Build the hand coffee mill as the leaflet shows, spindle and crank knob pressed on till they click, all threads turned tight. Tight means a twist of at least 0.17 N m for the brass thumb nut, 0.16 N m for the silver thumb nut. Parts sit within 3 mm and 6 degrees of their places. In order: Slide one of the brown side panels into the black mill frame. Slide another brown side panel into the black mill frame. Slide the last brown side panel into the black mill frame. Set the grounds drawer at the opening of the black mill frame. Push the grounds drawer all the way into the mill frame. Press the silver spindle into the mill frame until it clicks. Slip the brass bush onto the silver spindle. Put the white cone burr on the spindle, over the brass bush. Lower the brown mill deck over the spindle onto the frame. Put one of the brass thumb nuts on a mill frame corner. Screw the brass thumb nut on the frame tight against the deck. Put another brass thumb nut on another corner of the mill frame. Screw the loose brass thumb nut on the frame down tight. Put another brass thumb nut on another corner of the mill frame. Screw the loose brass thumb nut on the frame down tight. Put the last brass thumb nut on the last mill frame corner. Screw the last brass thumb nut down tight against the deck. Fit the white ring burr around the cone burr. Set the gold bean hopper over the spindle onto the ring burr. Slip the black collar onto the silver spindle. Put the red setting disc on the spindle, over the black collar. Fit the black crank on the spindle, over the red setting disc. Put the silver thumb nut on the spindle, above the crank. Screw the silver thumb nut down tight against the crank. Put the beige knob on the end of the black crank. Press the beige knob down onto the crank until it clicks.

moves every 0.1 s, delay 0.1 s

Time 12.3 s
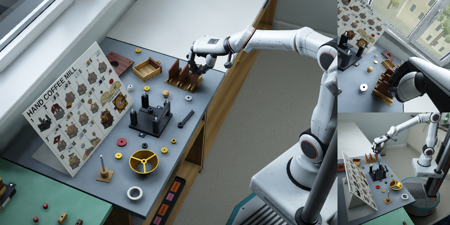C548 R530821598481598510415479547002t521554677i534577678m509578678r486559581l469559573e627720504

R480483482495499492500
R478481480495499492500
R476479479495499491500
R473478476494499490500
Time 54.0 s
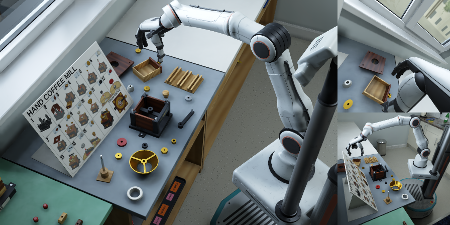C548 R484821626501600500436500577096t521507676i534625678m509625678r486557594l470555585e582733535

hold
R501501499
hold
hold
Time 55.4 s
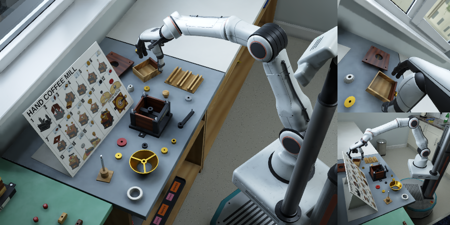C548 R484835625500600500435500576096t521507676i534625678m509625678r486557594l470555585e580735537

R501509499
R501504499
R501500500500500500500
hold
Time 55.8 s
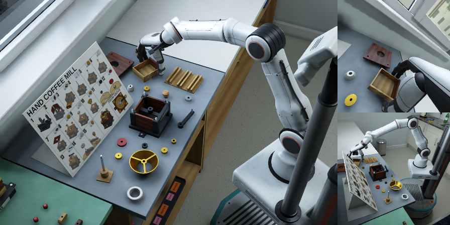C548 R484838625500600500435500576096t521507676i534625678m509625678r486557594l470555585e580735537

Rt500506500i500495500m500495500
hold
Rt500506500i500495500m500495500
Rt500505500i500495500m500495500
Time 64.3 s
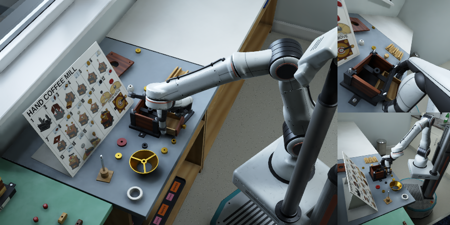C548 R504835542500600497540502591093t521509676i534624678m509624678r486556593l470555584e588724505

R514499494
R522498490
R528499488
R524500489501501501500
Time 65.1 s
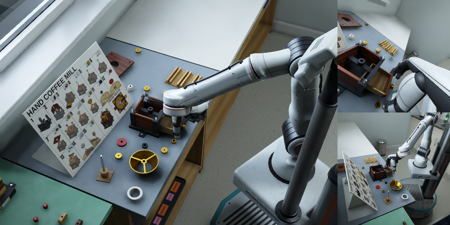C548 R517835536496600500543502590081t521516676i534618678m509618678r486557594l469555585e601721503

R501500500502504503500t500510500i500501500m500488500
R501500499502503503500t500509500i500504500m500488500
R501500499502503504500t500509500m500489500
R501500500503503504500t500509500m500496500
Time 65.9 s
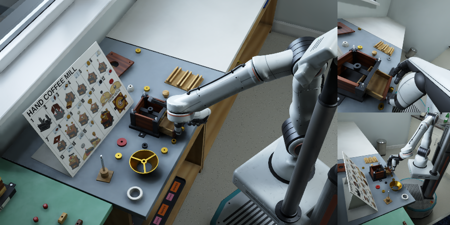C548 R517835536486599508551501586050t521534676i534616678m509596678r486557594l469555585e602721502

R501501500503503504500t501513497i499492499m500495498r500500496l501501496
R501501500503503503500t501517496i499491499m499492498r500500496
R500500500502503503500t501514497i499492499m500493498r500500496l501501496
R496500502501502502500i500493500m500495499r500500496l501501496
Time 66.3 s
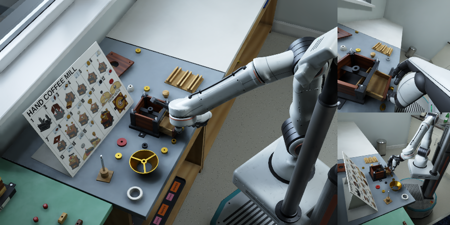C548 R517836536481597513555500583029t522549673i533607677m508590676r486557590l470556581e603721502

R492500504501501501500t500505499i500495500m500498500r500500496
R489499506t500502500i500496500r500501496l500501497
R488499507t498480505i501495501m500509503r499500507l500499507
R487499507t499480505i501496501
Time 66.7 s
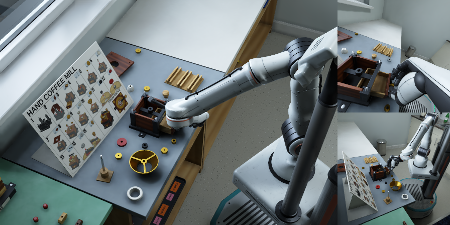C548 R512836538480597514557500582018t522554673i533600677m508588675r486557585l470557577e598721502

R488499507t499486503
R489499506t500497500r500500502
R492500504
R495500503
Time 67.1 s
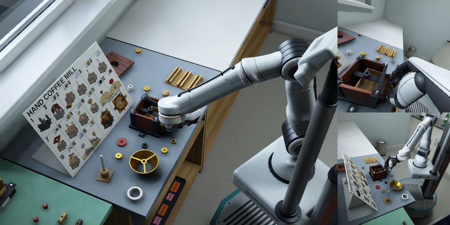C548 R507836541480597514557500582039t521536677i534597678m509596678r486557594l470556584e593723503

R497499502
hold
R500499501l500499500
hold
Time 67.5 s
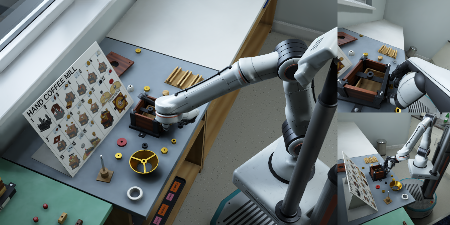C548 R505836541480597514557500582038t521536677i534597678m509596678r486557594l470555585e593723503

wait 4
R499499501
R498499501
R497499502
R497500502
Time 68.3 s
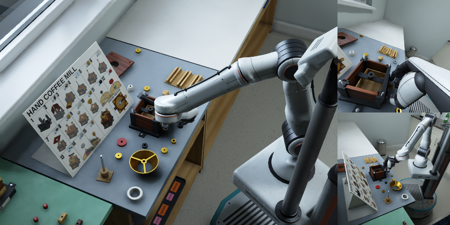C548 R504836542480597514557500582038t521537677i534597678m509596678r486557594l469555585e592723503

R496500503
R496499503
R496499502
R498499501
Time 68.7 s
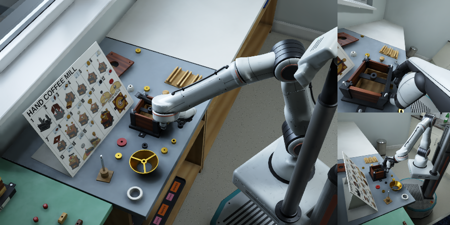C548 R502836543480597514557500582038t521537677i534597678m509596678r486557594l469555585e590724503

R499499501
R499500501
hold
Rt501500500
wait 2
Rt502499500
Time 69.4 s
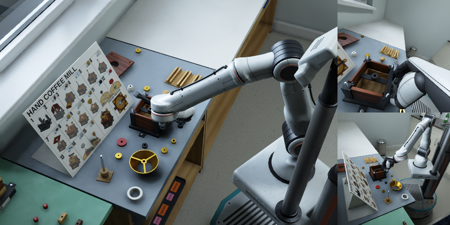C548 R502836543480597514557500582038t521536676i534596678m509596678r486557594l469555585e589724503

Ri501499500
hold
R499499501t502500501
R500499500
R506498497500500500500
R514498494
R518497493
R516497494t499500500i499500500
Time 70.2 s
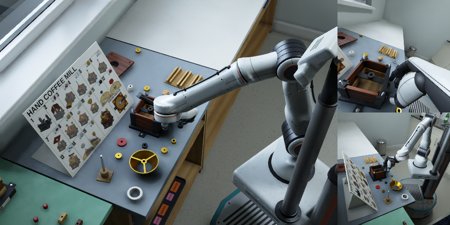C548 R507835541480597514557500582038t522537677i534596678m509596678r486557594l469555585e594722503

R510498496
Rt499500499
hold
hold
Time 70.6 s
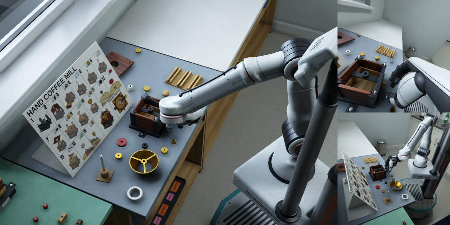C548 R509835540480597514557500582038t522537676i533596678m509596678r486557594l469555585e596722502

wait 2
Rt500498501i500503501m500499499
Rt499488503i498516503m499488492
Rt499470503i496529503m498473469
Rt500462500i491540498m499472448
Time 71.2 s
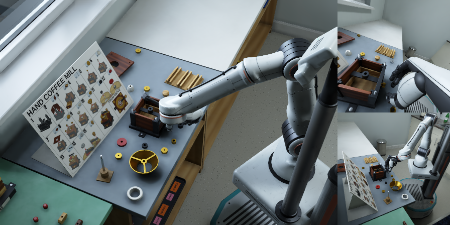C548 R509835540480597514557500582048t521528679i532608681m507587671r486557594l469555585e596722502

Rt501464496i493533495m503485447
Rt501477495i493520495m501494464
Rt500489497m501498485
Rt500496499m500498494
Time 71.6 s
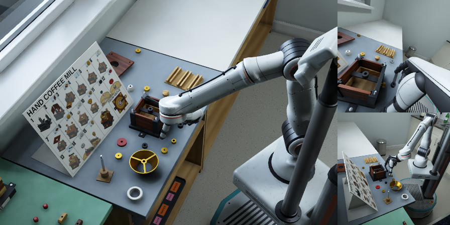C548 R509835540480597514557500582097t521487675i523647676m508563609r486557594l469555585e596722502

hold
Ri500501500m500500498
Rt500507502i500493502
R500496498499499499500t500513502i500485502
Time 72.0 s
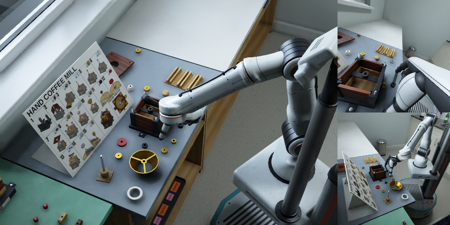C548 R509835540480597514557500582097t521486676i522646677m509562606r486557594l469555585e596722502

R499491496498496498500t500516501i500483501
R496484492497492495500t500511500i500488500
R495478488495489493500t500509500i500489500
R493473485495487491500t500511500i500487500
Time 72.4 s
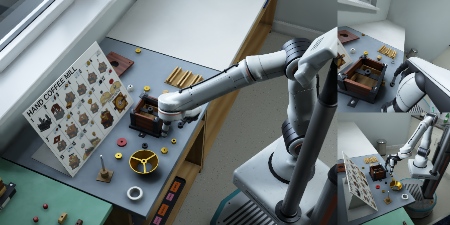C548 R507828536486599508548500588070t521503677i522626678m509562605r486557594l469555585e598721502

R493471484495486490500t500511500i500488500
R492470483495485489500t500510500i500488494
R492471483496485489500t500509499i500488485
R490473483497485489500t500509495i502488480
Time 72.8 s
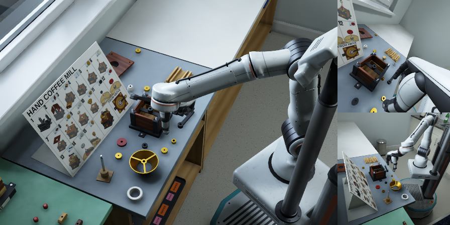C548 R505815528502600500527500596047t521517677i522607670m509562605r486557594l469555585e598721502

R488476484497485489500t500509490i502490486
R486480484498485488500t501509483i502490494
R484485484499485488500t500505488i501490499
R481491484499485489500t501506489i500495500
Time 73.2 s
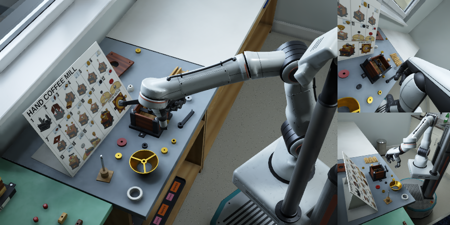C548 R499806520520598500504499600027t522529661i524593657m509562605r486557594l469555585e591723500

R478495485500485489500t501510494i500496500
R476498486501485489500t502511496
R475501485501485489500t501508499
R476502485502486489500
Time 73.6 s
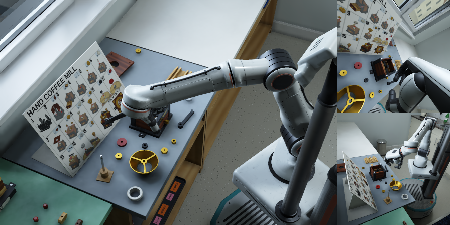C548 R489805514537593508481500598014t524540655i525590657m509562605r486557594l469555585e578729496

R477501485502486489500
R476501485503485490500t500502500
R476501485504485490500
R477501485505485490500t500502500
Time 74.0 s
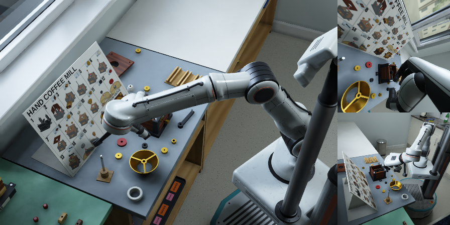C548 R479805508549584522459500591012t524543655i525590657m509562605r486557594l469555585e565737490

R477501485505485490500t501500499i501496499r500501499
R478502484505485491500t501500500i500499500r500501500
R478502484506485492500
R478501485507485492500
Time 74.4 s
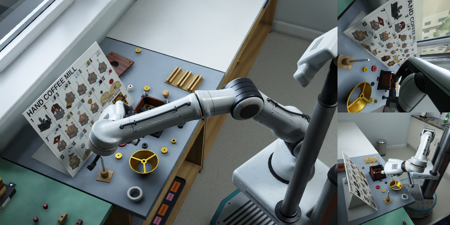C548 R469805501554574541439500579011t525543655i525589657m509562605r486557593l469555585e556746483

R478501484508486492500
R479501484508486492500t500501500
R479502484508485493500
R479502485509484494500
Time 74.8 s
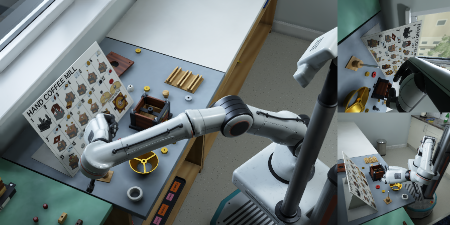C548 R459805495551560561423500564010t525544655i525589657m509562605r486557594l469555585e549757476

R479501485509485494500
R481501486509486495500
R483502487509487496500
R488503491506490497500
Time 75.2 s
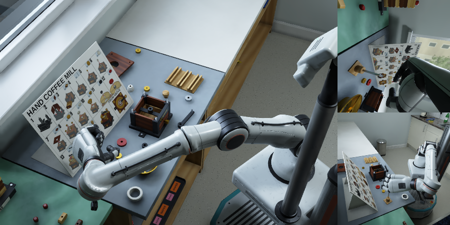C548 R449805489541546579411500547010t525544655i525589657m509562605r486557594l469555585e547764470

R493507495503494499500
R497506499502497500500
R500505500
R501502501
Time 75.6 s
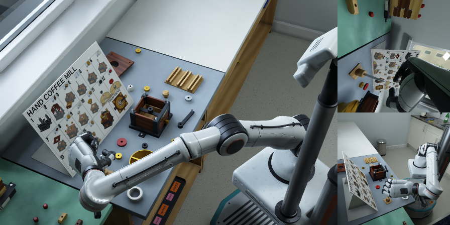C548 R447808488538542583409500542010t525544655i525589657m509562605r486557594l469555585e547765469

hold
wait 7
R501500501
hold
hold
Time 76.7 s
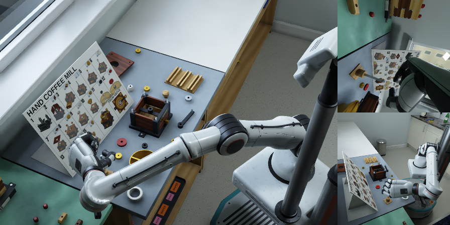C548 R447808488537542582409500541010t525544655i525589657m509562605r486557594l469555585e547765469

hold
R500504500
R500510499
R500518499
R500522499500499500500
